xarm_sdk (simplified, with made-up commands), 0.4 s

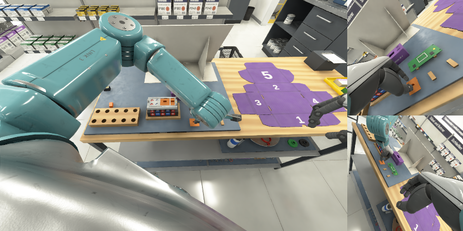R 443 -227 210, 0 0 -100, 57 82 0, 22, tips 15 28 124, 23 65 125, 6 65 125. L 429 88 51, 1 0 -100, -80 -60 0, 5, tips 15 -32 125, 16 -61 125, 7 -43 74. Base. Camera 136 34 479, 50 27 -82, 47 -88 0
right.set_servo_cartesian([443.4, -226.8, 210.3, 180.0, 0.0, 145.1])
right.set_gripper_position(194)
right.move_thumb(15.3, 28.3, 124.3)
right.move_index(23.5, 65.1, 125.4)
right.move_middle(5.9, 65.3, 125.3)
left.set_servo_cartesian([429.5, 88.1, 50.6, -179.7, -0.2, -53.0])
left.set_gripper_position(45)
left.move_thumb(14.7, -32.3, 124.6)
left.move_index(15.5, -61.3, 125.4)
left.move_middle(6.7, -43.5, 73.9)
base.move(0.0, 0.0, 0.0)

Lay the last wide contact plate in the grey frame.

right.set_servo_cartesian([443.5, -226.9, 210.1, 180.0, -0.1, 145.1])
right.set_gripper_position(193)
right.move_thumb(15.5, 28.7, 124.3)
right.move_index(23.4, 65.0, 125.4)
right.move_middle(5.9, 64.5, 125.3)
left.set_servo_cartesian([429.1, 87.8, 42.5, -180.3, -0.2, -53.6])
left.set_gripper_position(43)
left.move_thumb(14.7, -32.1, 124.7)
left.move_index(15.5, -61.5, 125.4)
left.move_middle(6.7, -43.5, 74.0)
